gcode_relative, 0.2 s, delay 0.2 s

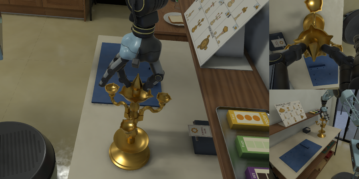R 578 -540 354, -1 0 -100, -84 55 0, 35, tips 0 -30 175, 30 101 174, 0 28 178, -30 101 174. Camera 301 -1159 906, 31 70 -65, 94 -34 8

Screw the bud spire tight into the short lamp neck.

G91 G1 X0.0 Y-0.3 Z-0.3 A0.0 B0.1 C19.8 S43.4
M100 (thumb) 0.0 1.4 0.5
M100 (index) 0.0 6.2 -5.1
M100 (middle) 0.0 0.9 0.0
M100 (ring) 0.0 6.2 -5.1
